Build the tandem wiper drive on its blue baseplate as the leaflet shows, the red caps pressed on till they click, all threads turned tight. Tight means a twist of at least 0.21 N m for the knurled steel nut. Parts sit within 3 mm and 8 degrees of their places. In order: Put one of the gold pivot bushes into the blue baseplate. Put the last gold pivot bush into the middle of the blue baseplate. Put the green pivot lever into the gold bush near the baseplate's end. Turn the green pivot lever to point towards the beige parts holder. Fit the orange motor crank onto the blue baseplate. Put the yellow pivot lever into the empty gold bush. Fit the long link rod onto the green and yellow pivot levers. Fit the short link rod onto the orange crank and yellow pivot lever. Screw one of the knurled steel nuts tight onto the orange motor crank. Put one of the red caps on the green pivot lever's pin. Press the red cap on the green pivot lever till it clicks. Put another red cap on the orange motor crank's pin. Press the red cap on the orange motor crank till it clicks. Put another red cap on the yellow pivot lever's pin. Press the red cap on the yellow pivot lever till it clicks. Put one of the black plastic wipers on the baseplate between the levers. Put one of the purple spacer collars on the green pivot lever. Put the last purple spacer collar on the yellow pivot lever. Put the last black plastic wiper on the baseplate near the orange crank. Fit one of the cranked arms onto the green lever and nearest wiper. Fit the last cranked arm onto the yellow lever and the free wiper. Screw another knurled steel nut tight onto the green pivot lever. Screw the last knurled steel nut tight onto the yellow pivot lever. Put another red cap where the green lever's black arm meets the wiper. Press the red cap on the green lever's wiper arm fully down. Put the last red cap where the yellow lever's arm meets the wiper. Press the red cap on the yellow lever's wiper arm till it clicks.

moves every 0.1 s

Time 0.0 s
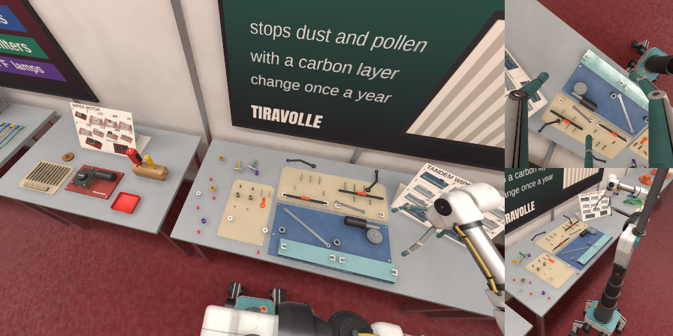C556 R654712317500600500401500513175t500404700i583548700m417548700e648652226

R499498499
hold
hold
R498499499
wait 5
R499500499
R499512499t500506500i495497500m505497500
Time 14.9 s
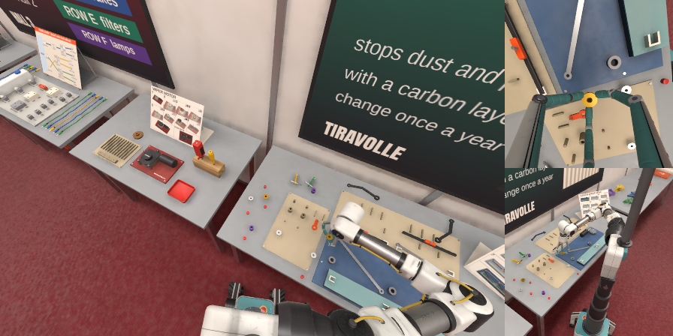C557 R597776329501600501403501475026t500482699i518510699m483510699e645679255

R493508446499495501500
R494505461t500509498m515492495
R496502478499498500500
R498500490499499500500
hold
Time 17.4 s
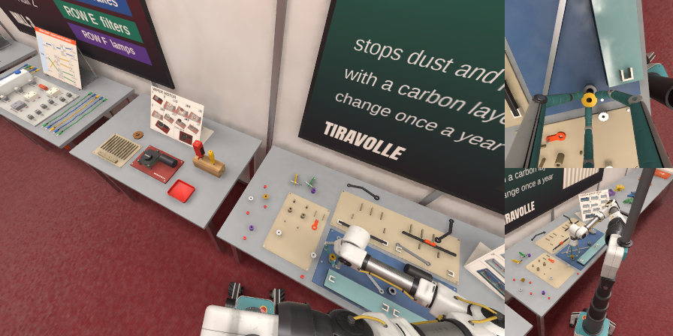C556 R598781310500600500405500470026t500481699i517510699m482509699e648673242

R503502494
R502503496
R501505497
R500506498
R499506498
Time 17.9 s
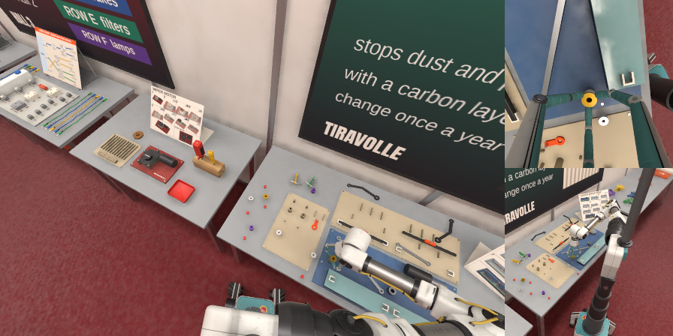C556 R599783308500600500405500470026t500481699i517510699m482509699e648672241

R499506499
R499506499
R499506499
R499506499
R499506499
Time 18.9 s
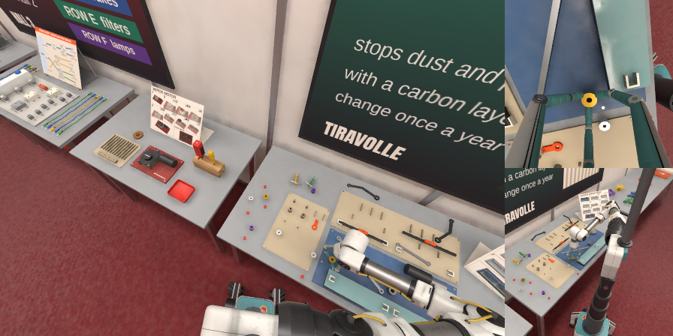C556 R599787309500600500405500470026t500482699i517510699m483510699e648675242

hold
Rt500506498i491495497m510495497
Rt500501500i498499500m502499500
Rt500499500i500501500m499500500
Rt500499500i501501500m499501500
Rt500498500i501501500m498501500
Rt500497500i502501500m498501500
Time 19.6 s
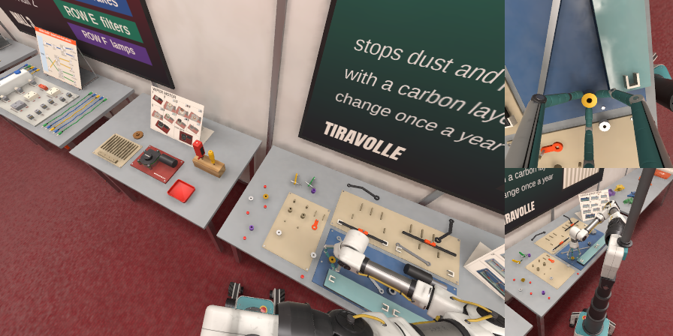C556 R599787308500600500405500470031t500479699i519511699m480512700e647675242

Rt500493500i505503500m495503500
hold
Rt500496500
hold
Rt500499500
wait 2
R497488501
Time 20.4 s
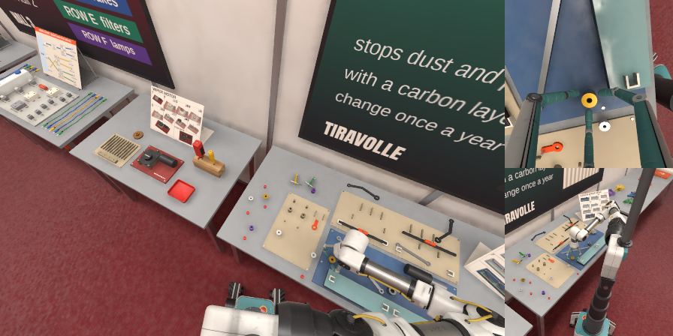C556 R599787308500600500405500470044t500472700i524514699m475514700e647675242

R493477506
R482473519
R469477532
R458484546e488528547
R453489552e482531557
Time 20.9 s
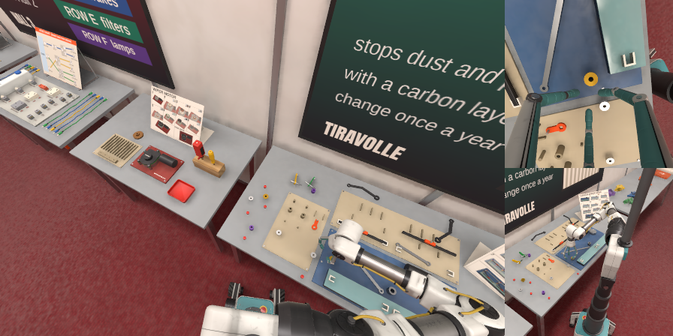C556 R591779318500600500405500470044t500472700i524514699m475514700e646679250

R450492555
R449493555
R448495555
R448496556
R448498555
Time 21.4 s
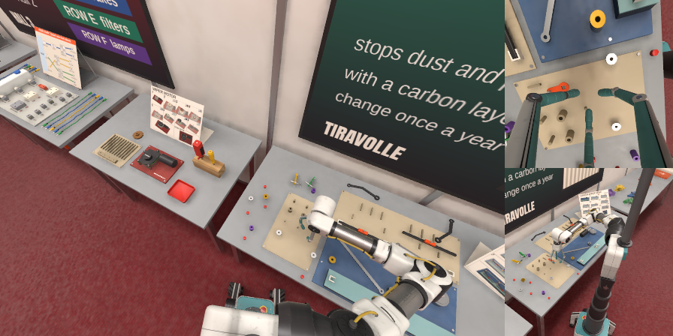C557 R570777341500600499405500470044t500472700i524514699m475514700e633692276

R449499555
R449501555
R449503555
R449504555
R449506555
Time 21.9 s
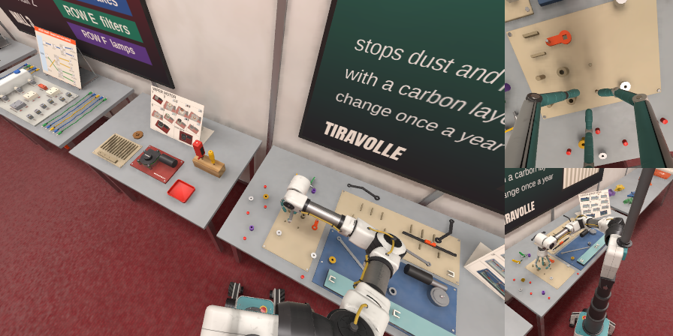C557 R549778364500600499405500470044t500472700i524514699m475514700e613699299

R449507555e442502543
R449508554e439499540
R452507552
R456507547
R465505537
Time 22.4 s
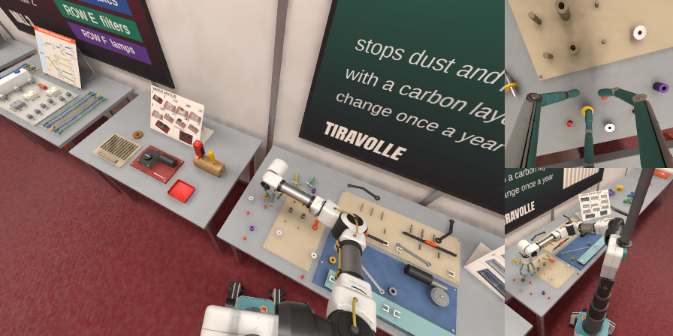C557 R530782387500600499405500470044t500472700i524514699m475514700e586699316

R475503527
R486501515
hold
hold
hold
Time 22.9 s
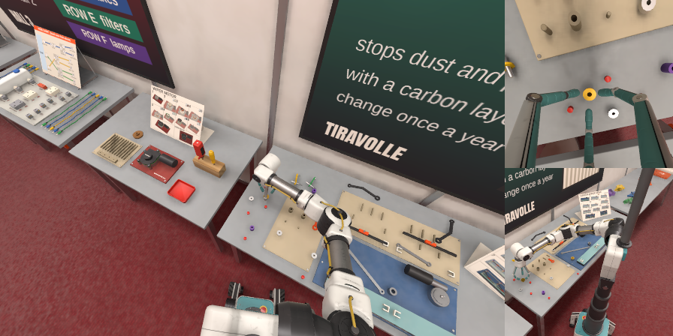C557 R524783394500600499405500470044t500472700i524514699m475514700e577698320

hold
R498505499501500500500
R498511499
R498515499
R498515499
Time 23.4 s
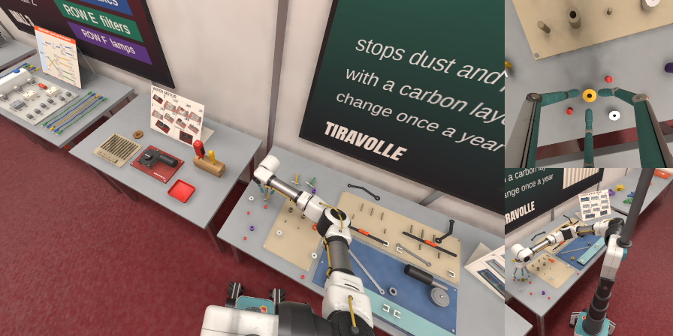C557 R523786394500600500405500470044t500472700i524514699m475514700e576699319

R498514499
R498512499
R499508499
hold
hold
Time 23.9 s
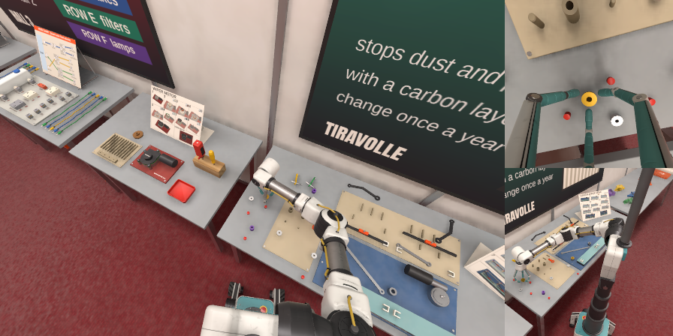C557 R523791394500600500405500470044t500472700i524514699m475514700e574701319

hold
hold
Rt500505500i496498500m505497500
hold
Rt500505500i496498500m505497500
Rt500505500i496497500m505497500
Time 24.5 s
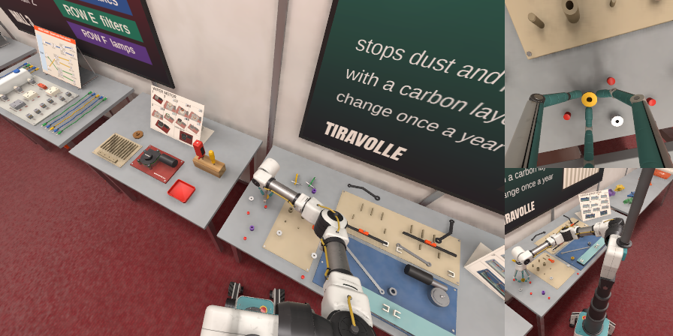C557 R523791394500600500405500470033t500478699i520512699m481511700e574701319

Rt500505500i496497500m505497500
Rt500505500i496497500m505497500
Rt500502499i497498499m504498498
Rt500506498i491495497m509495497
Rt500510496i486492495m514492494
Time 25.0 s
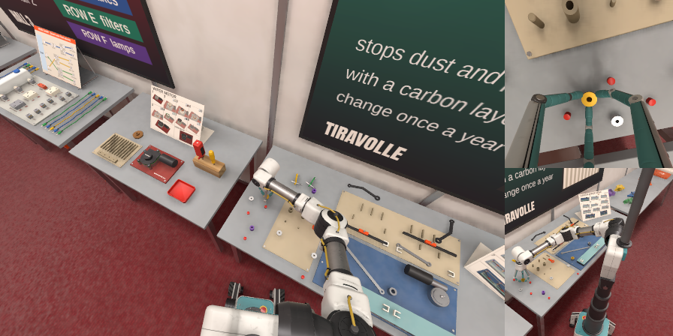C557 R523791394500600500405500470028t500480699i518510700m483510700e574701319

Rt500511497i486492495m514492495
hold
Rt500510497i486492495
hold
hold
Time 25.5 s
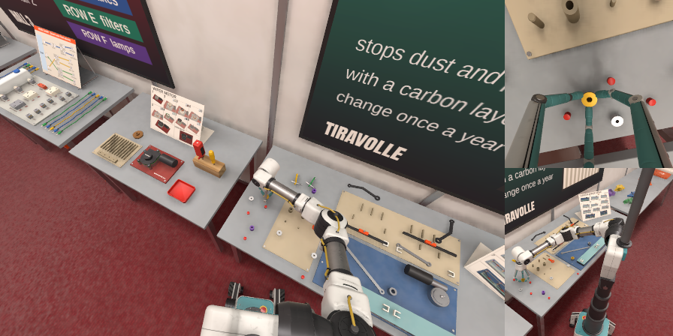C557 R523791394500600500405500470027t500481699i518511699m483510699e574701319

R503487495500501500500
R509477490500502500500
R525473478501504500500
R540476465500506500500e559497479
R553481455500508500500e569498470
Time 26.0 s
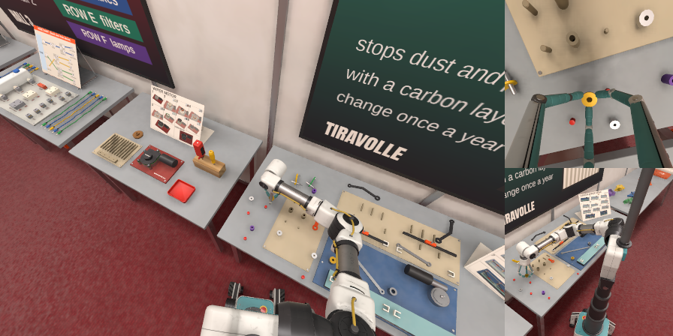C557 R533783386500600501403500475027t500481699i518511699m483510699e587700315

R558482451499509500500e570496464
R559483449499509500500
R559483449499509500500
R559483449499509500500
R559483449499509499500
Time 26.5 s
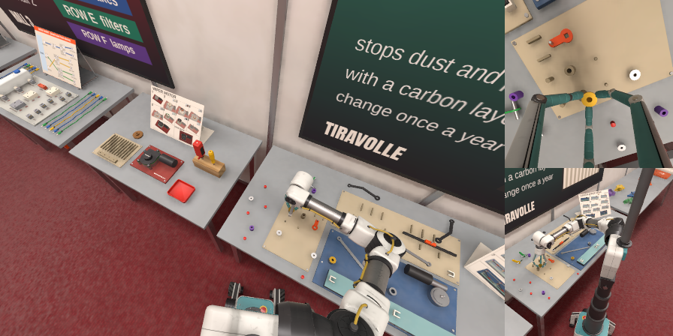C557 R555777368500600502401500486026t500481699i518511699m483510699e615698298

R559485449499509499500
R559486449499509500500
R559489449499510500500
R560490448499510500500
R560492448499509500500
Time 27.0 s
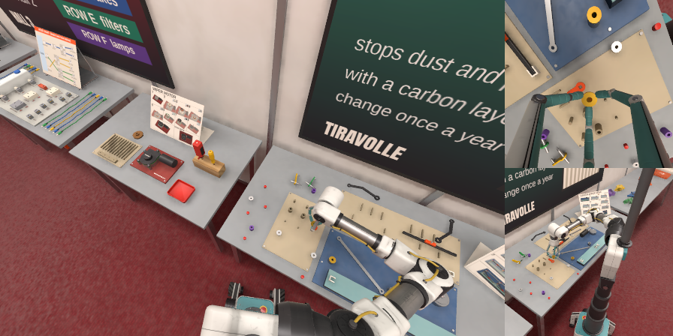C557 R583772345500600501400500502026t500481699i518511699m483510699e635690274

R560494448499509500500
R560496449499509500500
R560498448499509500500
R560500449499509500500
R560501449499509500500
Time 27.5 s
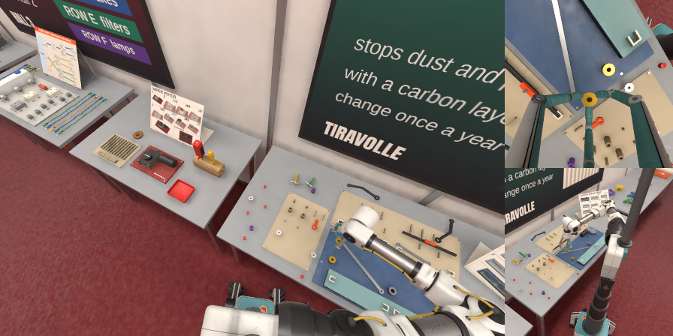C556 R608771324500600500401500515026t500481699i518511699m483510699e647674247

R560503448499510500500
R560505448499510499500
R560507448500509499500
R559507449500509499500
R560508449500509500500e496462463
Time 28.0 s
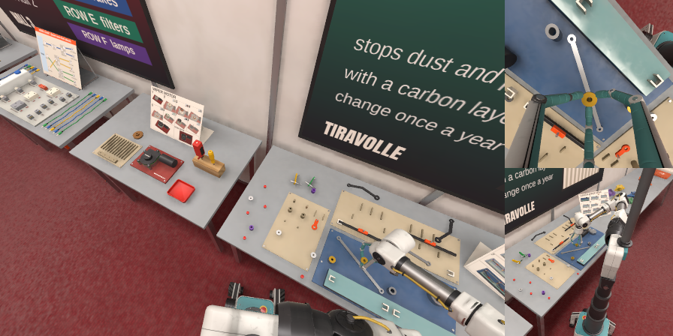C556 R634775303500600500404500528026t500481699i518511699m483510699e649655227

R560507449500510500500
R557507451500509500500
R553507454500508499500
R542505463500506499500i486491494m514493495
R530503473500505499500
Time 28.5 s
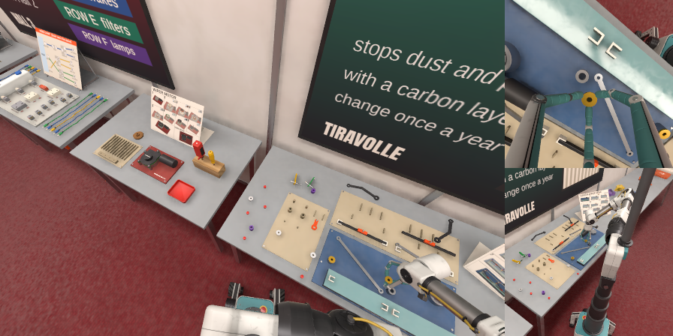C556 R656779285500600500408500539026t500481699i517510699m483510699e646644217

R516501485
hold
hold
R499499499
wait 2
R499499498
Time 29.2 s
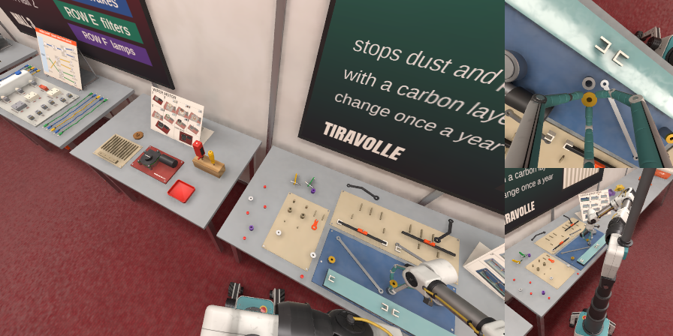C556 R659779282501600500409501541026t500481699i518510699m483510699e645643216

R499500496
R499501494
R499502493
R500502493
R500501493
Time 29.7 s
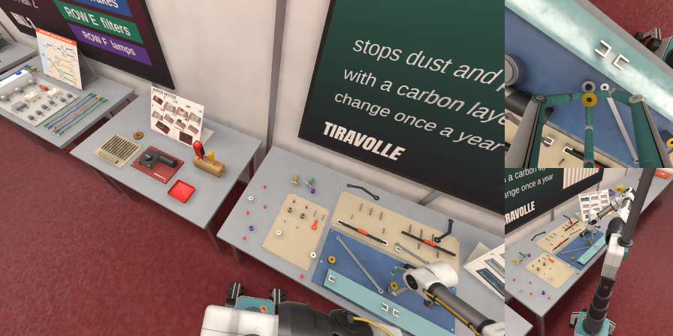C556 R660781280501600500409501541026t500481699i518510699m483510699e645642215

R500501493
R500501493
R500502493
R500502493
R499502494
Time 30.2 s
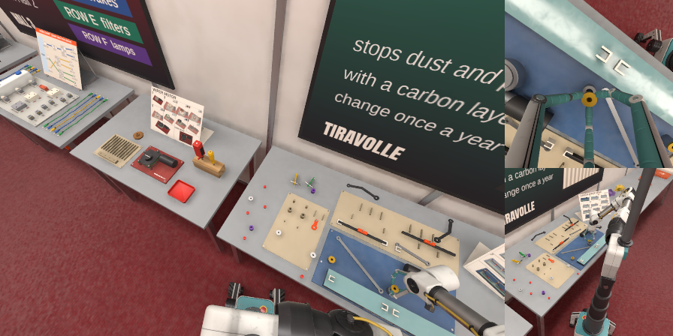C556 R660782277501600500409501541026t500481699i518510699m483510699e645642215

R499503495
R499505497
R499506498
R499506499
R498506499
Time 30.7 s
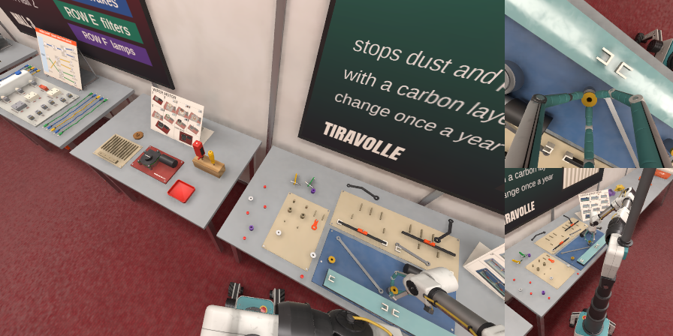C556 R660784276501600500409501541026t500481699i518510699m483510699e645642215

R498506499
R498506499
R499506499
R499506499
R499505499
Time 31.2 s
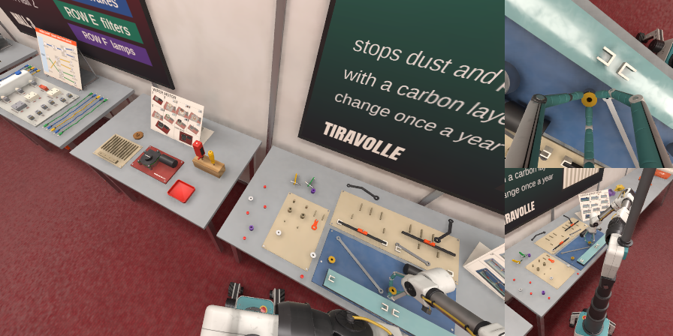C556 R660788276501600500409501541026t500481699i518510699m483510699e646644217

hold
R498501499
Ri487492496m514491495
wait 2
Rt500506498i491495497m509494497
Rt500501500i498499500m502499500
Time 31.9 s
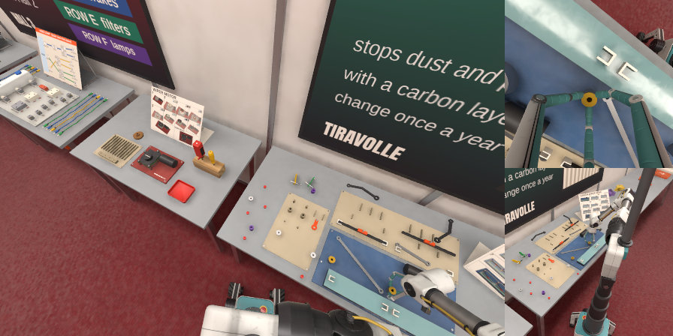C556 R660788276501600500409501541026t500481699i518510699m483510699e646645217

Rt500499500i501500500m500501500
Rt500499500i501501500m499501500
R499500500t500498500i502501500m499501500
Rt500498500i502501500m498501500
Rt500494500i505503500m494503500
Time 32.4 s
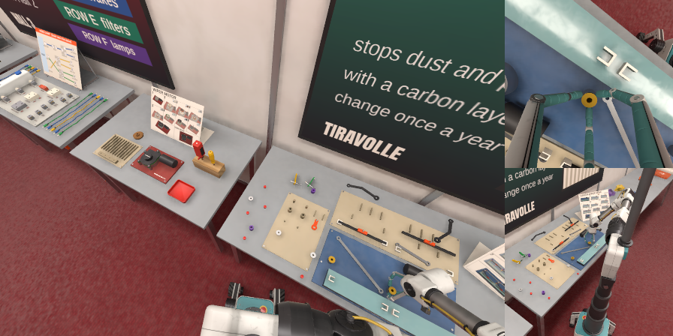C556 R660789276501600500409501541032t500478699i520512699m481512700e646645217

Ri504502500
Rt500496500
Rm499500500
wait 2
R497486502t500503501i498499501m504498500
R494475508t500504501i497498501m505497500
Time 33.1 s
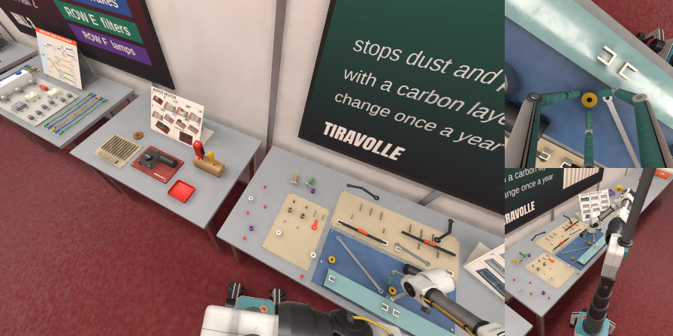C556 R660788276501600500409501541042t500473699i523514699m476514700e646645217

R485471525501496500500t500505500i496498500m505497500
R475476542502492499500t500505500i495497500m505497500
R466484559503488498500t500504499i495497499m504498499
R462489567504487497500t500509497i489494496m511494496
R461492571504487497500t500502499i498499499m502499499
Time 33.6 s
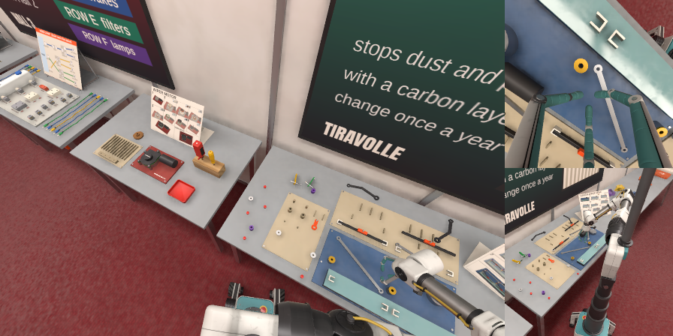C556 R651779294502600503405501531022t500482699i515509698m485509698e647648220

R460493571504487498500t500499501i502501501m498501501
R460493571504487498500t500496502
R460494571504487498500
R460495571505487498500
R461497571505487498500
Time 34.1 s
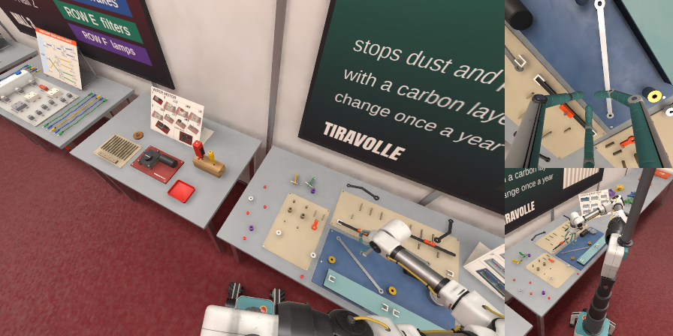C556 R634777324504600509401503512026t500481700i517510699m484510699e649665236

R461498571505487498500
R461499571505487498500
R460501570505487499500
R460503570505487499500e481533555
R461505570505487499500e478529556
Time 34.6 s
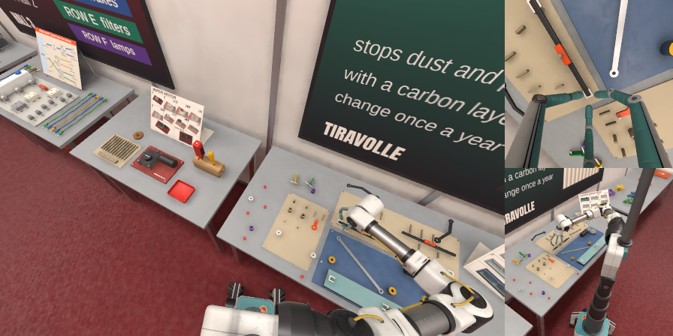C557 R618777355503599516400504493026t500481700i517510699m484510699e643682258

R461506570505487499500
R461507570505487499500
R461507570505487499500
R461509570506487499500
R462509569506487499500
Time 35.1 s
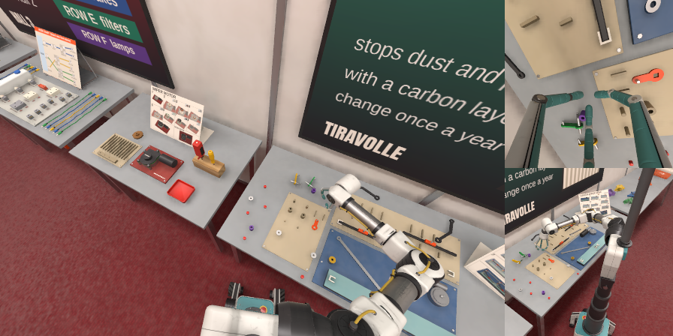C557 R603780385500597523404506474026t500481700i517510699m484510699e630692282

R463509566506487500500
R466508561505488500500
R473505549504491500500
R480503535503494500500
R488501519
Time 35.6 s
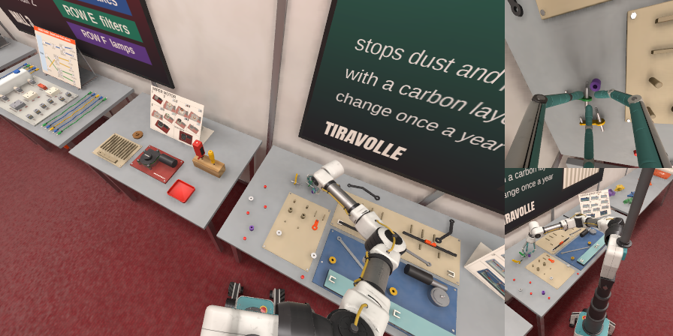C557 R590783409496596528409507460026t500481700i517510699m484510699e613696300

hold
R498499501
hold
hold
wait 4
R499498498
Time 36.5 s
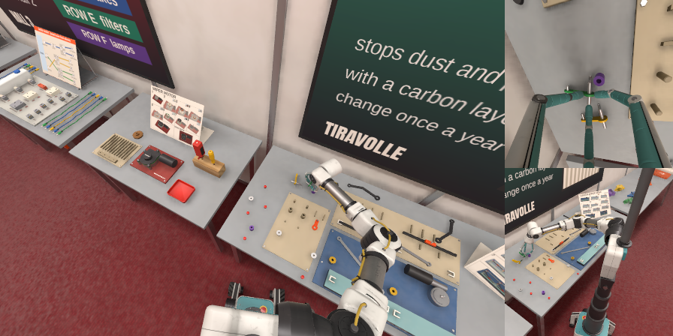C557 R589784411495596529409508459026t500481700i517510699m484510699e611696302

hold
hold
hold
R498505501
R497511504500499499500
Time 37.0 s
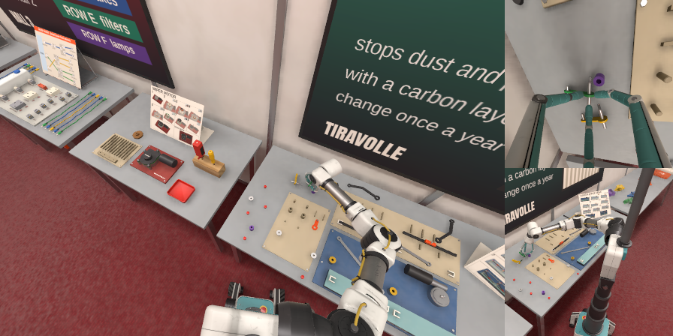C557 R589785412495596529409508459026t500481700i517510699m484510699e611696302

R497515505
R497515505
R498514503
R498512502
R498507502
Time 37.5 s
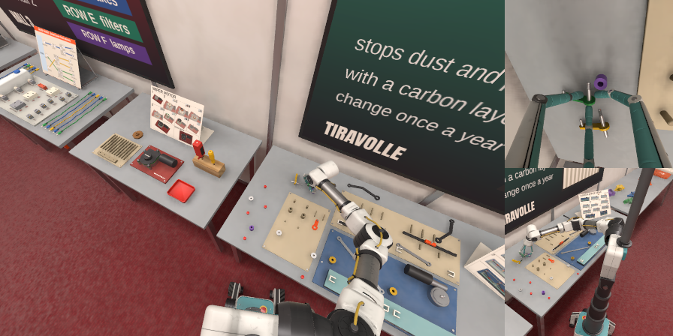C557 R588791414495596528409508458026t500481700i517510699m483510699e606699304

hold
hold
hold
Rt500503500i498499500m499500500
R499500499t500505500i496498500
Rt500505500
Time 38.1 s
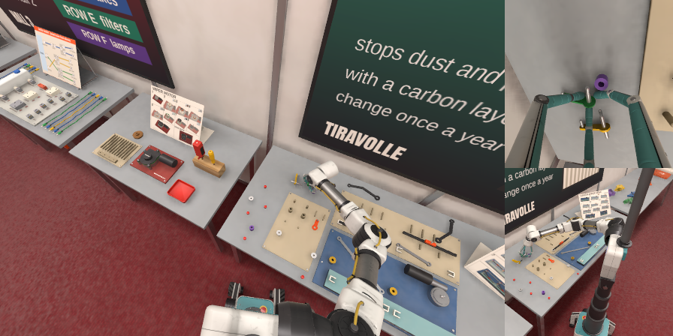C557 R588792414496596529409508458022t500485700i514508699m482511699e606699305

Rt500505500i496498500
Rt500505500i496498500
Rt500505500i496498500
Rt500501500i496498500
Ri496497500
Rt500504499i497498499m503498500
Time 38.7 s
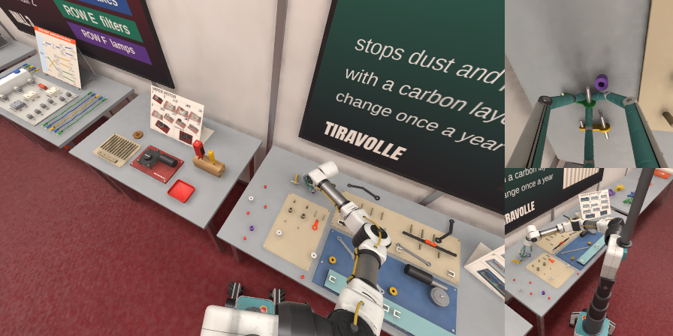C557 R588792414495596529409508458017t500488700i509506700m482511699e606699305

Rt500509497i492495496m509495497
Rt500510496i491494495m510494497
R499500499t500510496i489493495m512493496
Rt500510496i488492495m512493496
R500501499t500511496i487491494m513492496
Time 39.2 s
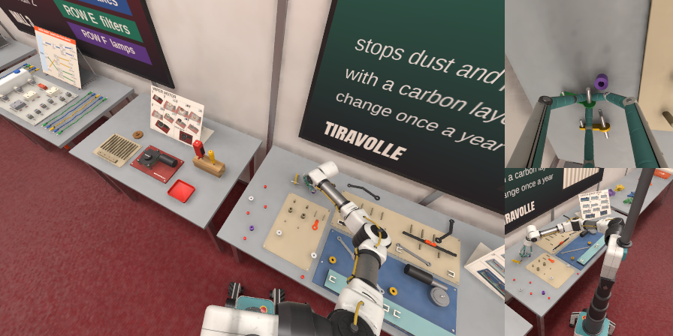C557 R588792414495596529409508458013t500491699i508505699m483510698e606699305

Rt500512496i486491494m515492496
Rt500513495i484490493m516491495
Rt500514495i483489492m517490494
Rt500515494i482488491m519489493
Rt500516494i481488491m520488493
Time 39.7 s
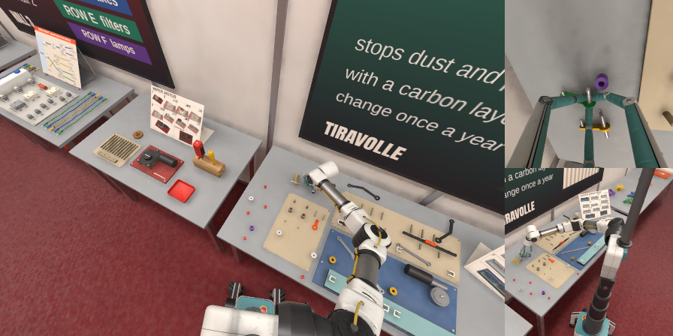C557 R588792414495596529409508458012t500491699i508505699m483510698e606699305

R500501498t500517493i480487490m521488492
hold
hold
R500492498
R500483498500501499500
